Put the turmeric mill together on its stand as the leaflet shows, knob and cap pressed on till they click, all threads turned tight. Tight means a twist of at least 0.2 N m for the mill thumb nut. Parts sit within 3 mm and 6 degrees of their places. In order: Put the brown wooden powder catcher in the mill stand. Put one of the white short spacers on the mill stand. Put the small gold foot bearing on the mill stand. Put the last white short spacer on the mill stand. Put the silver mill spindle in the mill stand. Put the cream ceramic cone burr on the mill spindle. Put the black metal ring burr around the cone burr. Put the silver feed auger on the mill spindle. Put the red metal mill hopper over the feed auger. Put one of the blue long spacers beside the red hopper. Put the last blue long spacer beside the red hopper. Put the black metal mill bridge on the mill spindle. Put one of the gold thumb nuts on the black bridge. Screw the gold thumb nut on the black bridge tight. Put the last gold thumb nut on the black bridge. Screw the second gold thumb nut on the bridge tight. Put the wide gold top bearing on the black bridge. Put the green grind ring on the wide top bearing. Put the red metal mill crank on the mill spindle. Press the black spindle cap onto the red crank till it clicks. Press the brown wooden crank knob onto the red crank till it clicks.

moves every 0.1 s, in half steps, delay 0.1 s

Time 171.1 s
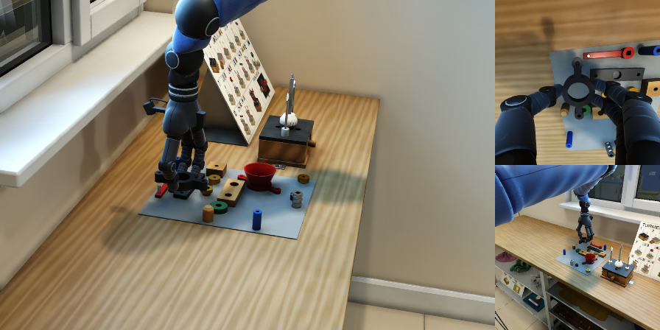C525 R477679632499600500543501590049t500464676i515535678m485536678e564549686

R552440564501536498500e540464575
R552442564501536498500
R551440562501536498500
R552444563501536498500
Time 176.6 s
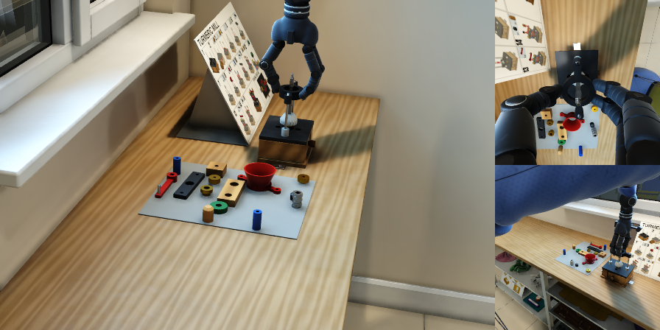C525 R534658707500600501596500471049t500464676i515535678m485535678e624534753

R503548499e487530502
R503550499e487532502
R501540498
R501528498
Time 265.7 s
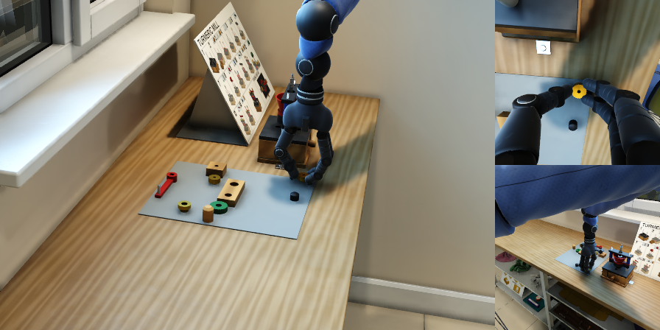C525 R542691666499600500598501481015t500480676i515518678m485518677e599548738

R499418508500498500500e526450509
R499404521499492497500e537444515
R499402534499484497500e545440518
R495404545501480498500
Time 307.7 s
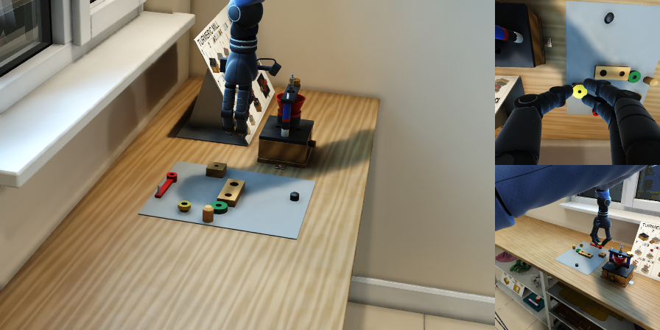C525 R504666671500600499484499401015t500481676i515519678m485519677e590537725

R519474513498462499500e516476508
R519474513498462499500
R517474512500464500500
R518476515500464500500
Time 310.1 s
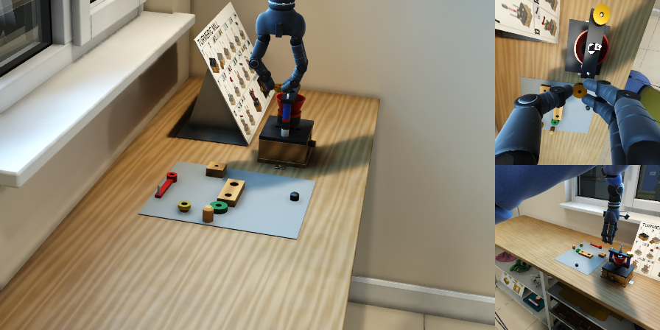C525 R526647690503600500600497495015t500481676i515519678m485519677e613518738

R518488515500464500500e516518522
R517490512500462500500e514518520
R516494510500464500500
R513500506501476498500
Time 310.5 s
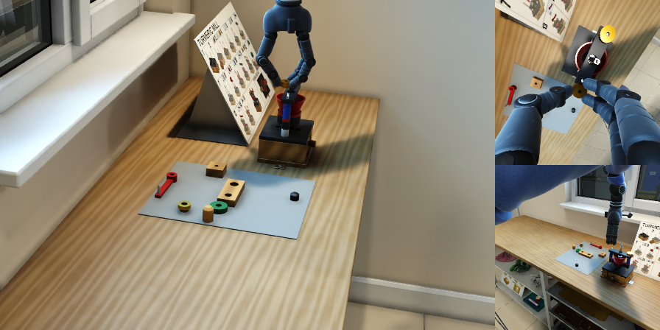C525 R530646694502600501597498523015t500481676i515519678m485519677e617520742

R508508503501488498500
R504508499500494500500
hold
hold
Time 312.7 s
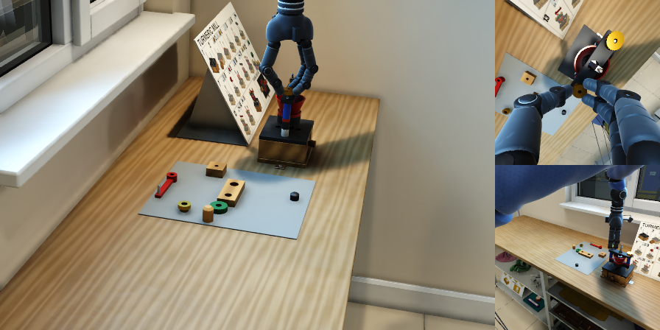C525 R531652695503600500595497532015t500481676i515519678m485519677e617523744

hold
hold
hold
R501500498
R503502499
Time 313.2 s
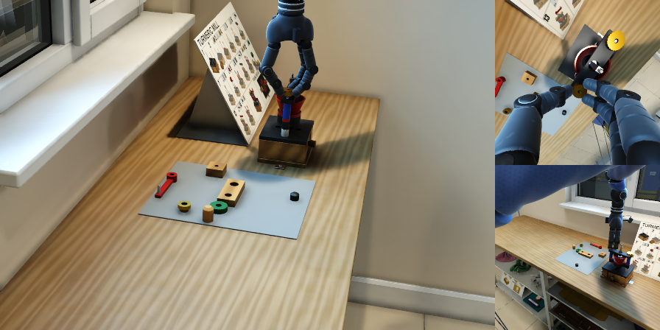C525 R531652695502600499595498532015t500481676i515519678m485519677e617523744

R503502497
R501500498500506500500
R501500498503534499500
R503500499503564499500e496516505
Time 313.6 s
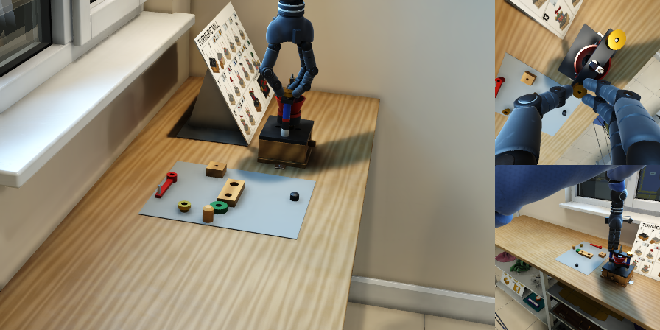C525 R531653695502600499596498528015t500481676i515519678m485519677e617525744

R502500501503578499500
R503500499502576501500
R503500499502548501500
hold
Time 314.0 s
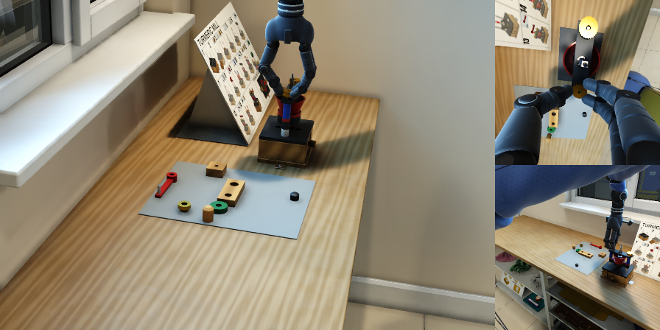C525 R531653695502600499597498475015t500481676i515519678m485519677e617528746

R501500496
R501500496500500500500
hold
Rt500507497i500494498m500494498
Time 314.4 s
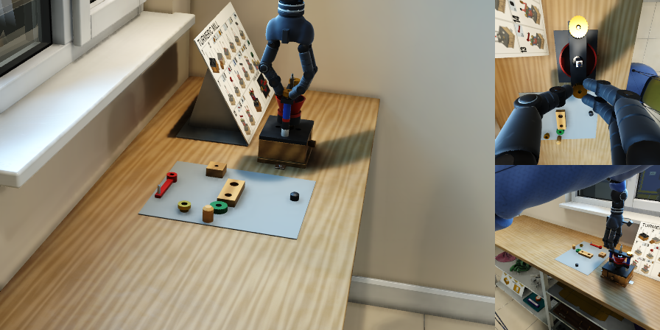C525 R531653695502600499596498472016t500480676i515519678m485519677e617528746

Rt500502499i500498499m500498499
Rt500499500i500501500m500501500
Rt500498500i500502500m500502500
Rt500497500i500503500m500503500
Rt500496500i500504500m500504500
Rt500493500i500507500m500507500
Rt500495500i500504500m500505500
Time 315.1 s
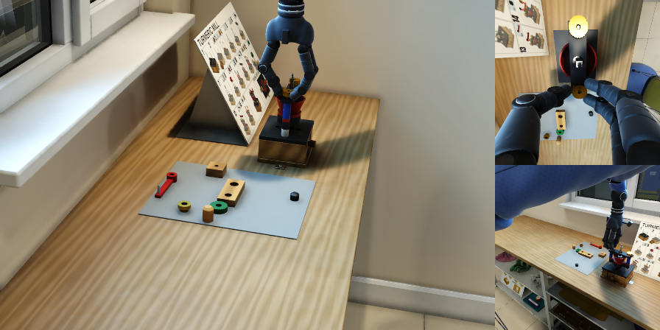C525 R531653695502600499596498472024t500477676i515523678m485523677e617528746

Rm500502500
Rt500499500
hold
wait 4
R510496491501500503500
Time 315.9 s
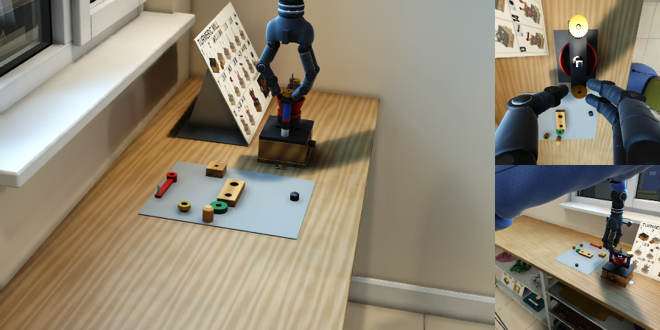C525 R531653695502600499596498472031t500472676i515526678m485526677e617528746

R518496485501500504500
R520496490
R521498501
R528498516m500500501
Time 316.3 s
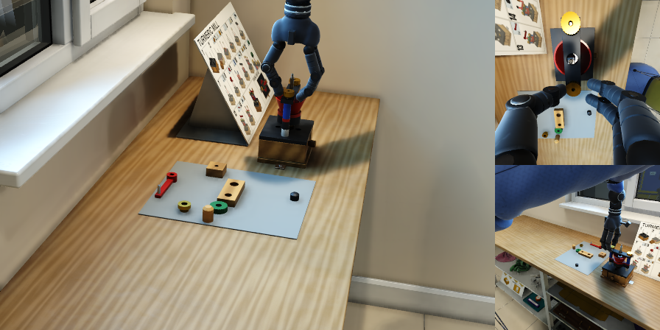C525 R534653694500600500596500472036t500468677i515526678m485526677e620528748

R532500530t500505499e533502522
R497500533t500509498e507502505
R454498524t500511498e472506484
R443498493t500504500
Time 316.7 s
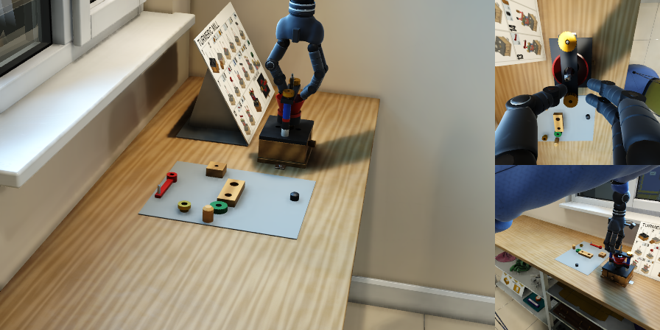C525 R533653700500600499596500472031t500473676i515526678m485526678e621528749

R461498465t500500501
R477496445t500498500m500493498
R492496442t500498500m500490497
R529496453i500493499m500495499e502498501
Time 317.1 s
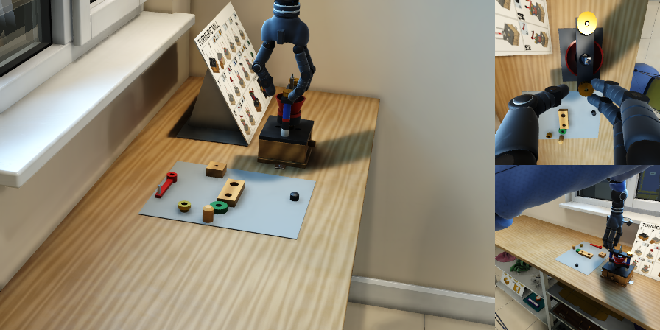C525 R528653692501600500596499473035t500473676i515534679m485527678e614528744

R562498479i500490498m500499500
R549496513i500496500m500501501
R519496538i500499500
R515498548i500501500
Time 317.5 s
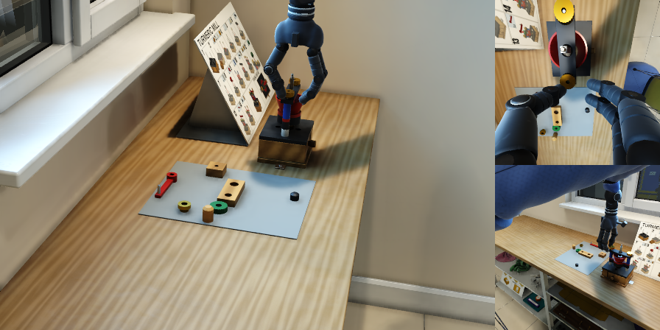C525 R535653692499600500596500473038t500465678i515526678m485526678e620528748

R525500543t500508498i500501500
R495498534t500511498
R452496522t500511498e469502481
R444496491t500504499
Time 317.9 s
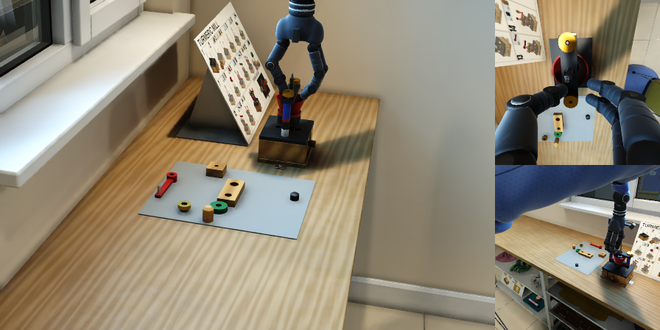C525 R533653700500600499596500472030t500474676i515526678m485526678e621529749

R462498464t500499500
R476498447m500493498
R492498444501502503500t500498501m500490498
R528496455i500492499m500495499
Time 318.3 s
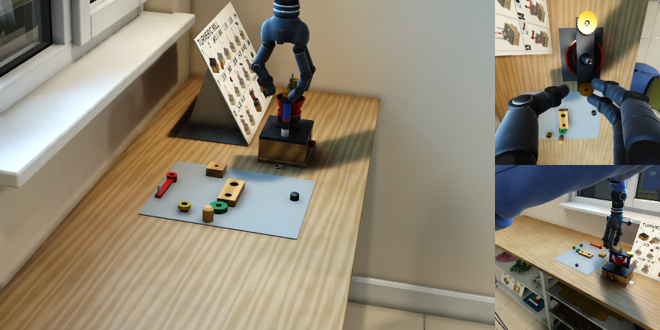C525 R528653692501600500596499472035t500473676i515535680m485527678e614529744

R563496477t500499500i500490498m500499500e536498525
R551496511i500496499m500501500e540498526
R519496536i500499500
R515500548i500501500
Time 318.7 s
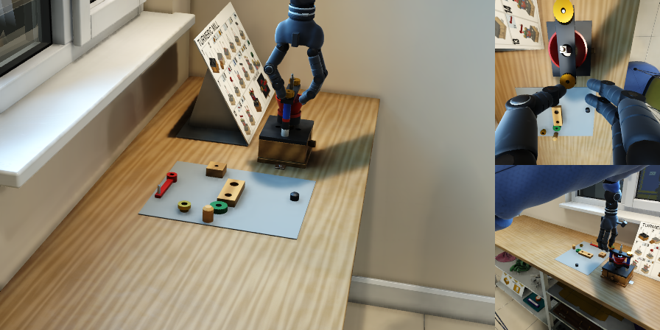C525 R535653692499600500596501473038t500465678i515526678m485526678e620528748

R525500545t500508498
R496498535t500511498
R454496522t500511498
R443496493t500504499
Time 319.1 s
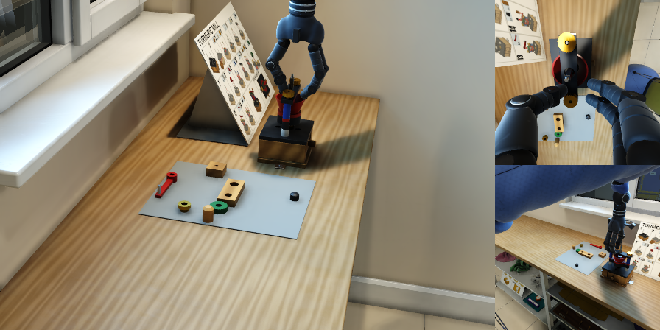C525 R533653700500600499596500472030t500474676i515527678m485526678e622529750

R459498465t500499500e457498470
R477498445
R492498442t500498501m500490498
R528496455i500492499m500495499
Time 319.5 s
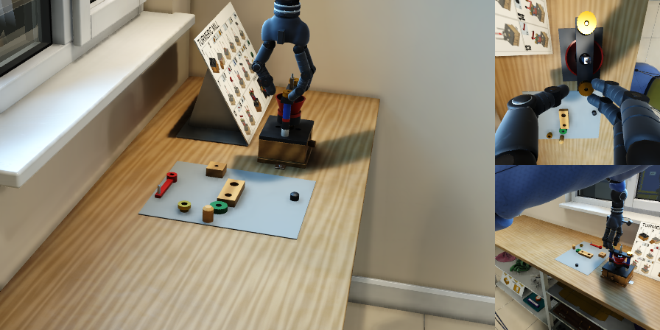C525 R528653691500600500596500472035t500473676i515534679m485527678e614528744

R562498479i500490498m500499500
R550498513i500496499
R519496536i500499500e524502517
R516500546i500501500
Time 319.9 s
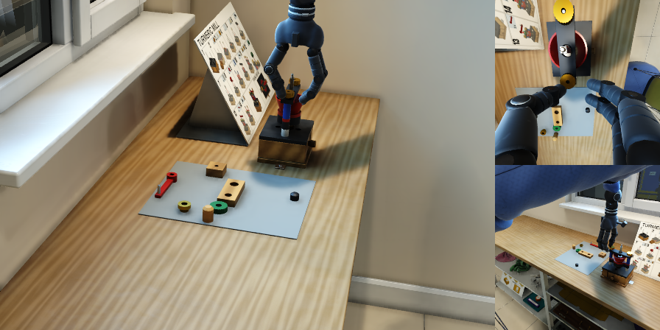C525 R535653692499600500596501473038t500465678i515526678m485526678e620528748

R525500543t500508498m500501500
R496498537t500511497
R454496524t500512497
R444496491t500504499
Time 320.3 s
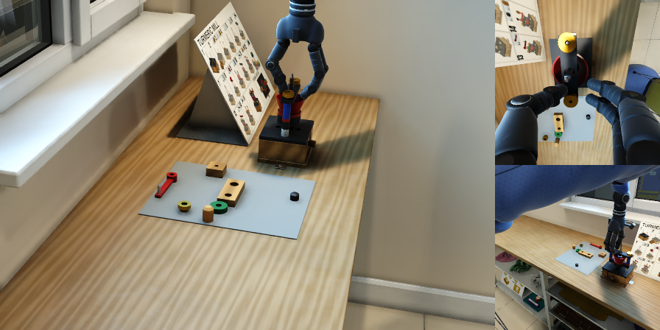C525 R533653700500600499596500472030t500474676i515526678m485527678e622529750

R460498463t500499500e457498470
R477498445t500497501m500493499
R492498444m500490498
R528496455i500492499m500495499
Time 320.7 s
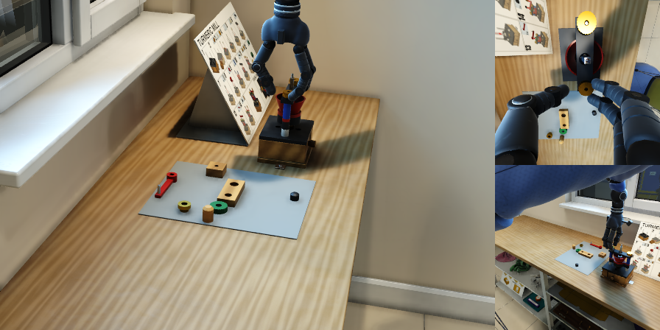C525 R528653692500600500596500472035t500473676i515534679m485527678e614528744

R564498480i500490498m500499500
R550496513i500496499
R517496536i500499500e524502517
R516500546m500501500
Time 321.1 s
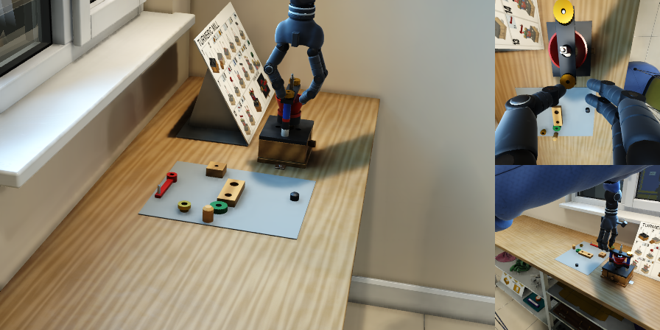C525 R535653692499600500596501473038t500465678i515526678m485526678e620528748

R525500543t500508498
R496498535t500511498i500501500
R454496524t500512497
R443496493t500504499
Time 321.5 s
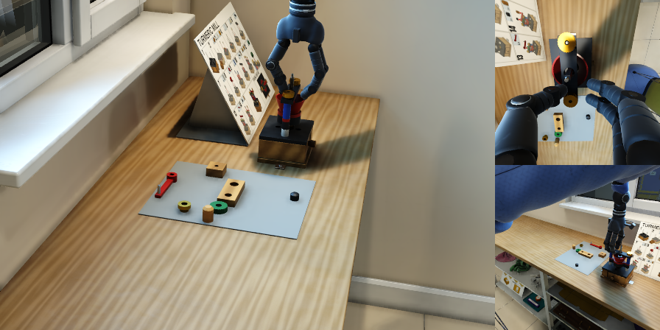C525 R533653700500600499596500472030t500474676i515526678m485527678e622529750

R462498464t500499500e457498470
R477498445t500497501m500493499
R492498442m500490498
R529496453i500493499m500495499
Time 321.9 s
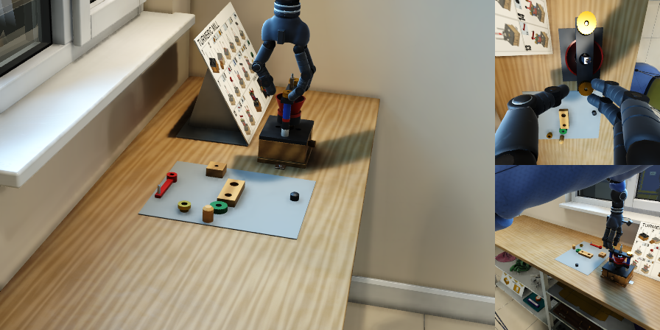C525 R528653692500600500596500472035t500473676i515534679m485527678e614528744

R562498479i500490498m500499500
R550496513i500496499
R519496536i500499500e527502520
R516500546m500501500
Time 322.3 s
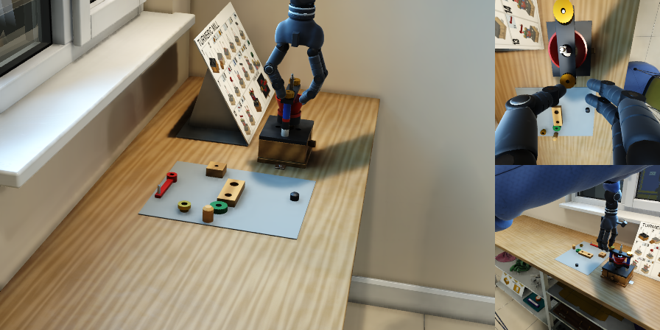C525 R535653692499600500596501473038t500465678i515526678m485526678e620528748

R525500545t500509498
R496498537t500511497
R454496524t500512497
R444498491t500504499
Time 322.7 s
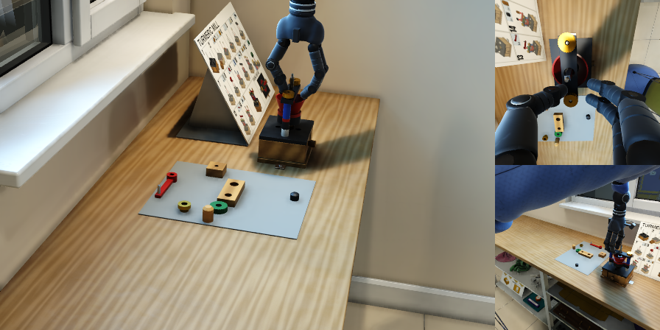C525 R533653700500600499596500472030t500474676i515526678m485526678e622529750

R462500464t500499501e457500470
R477498445t500497501m500493499e460496469
R489496447m500491498
R509496480m500495499
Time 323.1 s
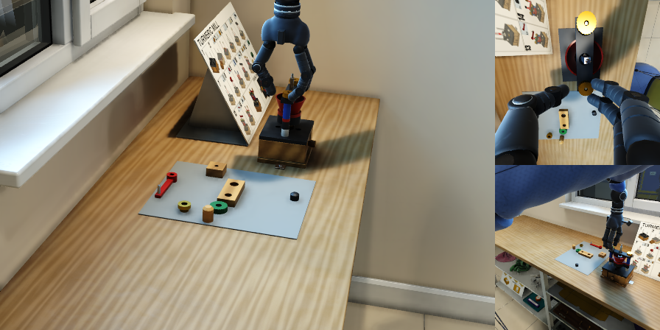C525 R527653692500600500596500472036t500473676i515535680m485527678e614528744

R529498521i500489498m500499500
R529498527i500491498
hold
Ri500500499m500501500
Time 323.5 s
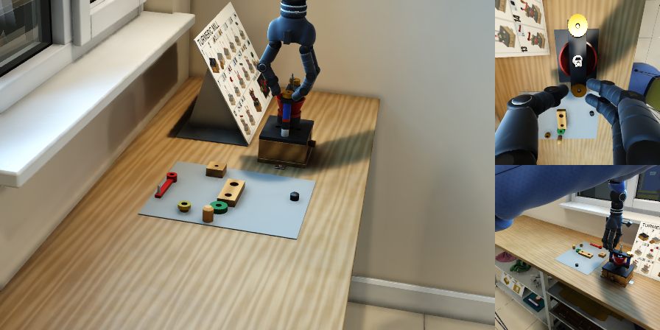C525 R531653695500600500596500472030t500472676i515524678m485526678e619529748

R499496496i500502500
hold
Ri500502501
hold
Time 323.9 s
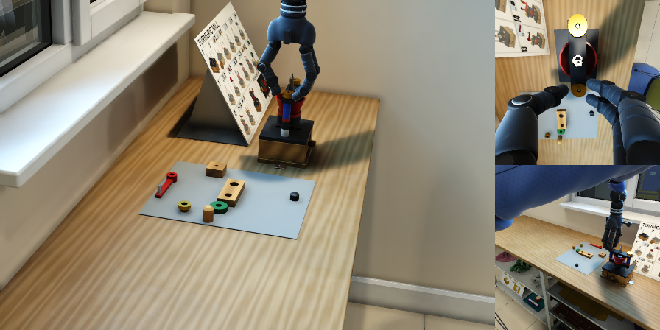C525 R531653695500600500596500472031t500472676i515526678m485527678e619529747

hold
hold
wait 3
R508498490
R515498486500498500500
